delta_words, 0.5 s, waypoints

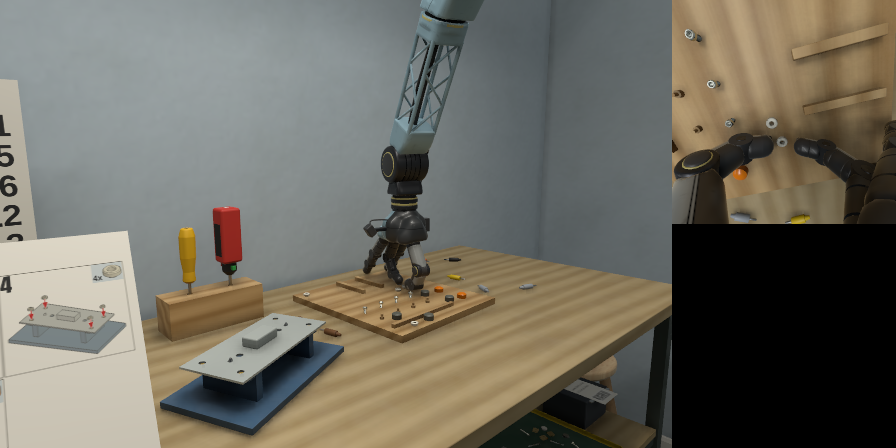R 150 328 1077, 0 100 0, -41 0 91, 24, tips 0 -25 158, 30 125 157, 0 22 160, -30 123 158. Camera 349, 0 17 99, 100 2 0

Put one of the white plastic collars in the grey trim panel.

R close 14t500506500i500500501m500491500r500503498
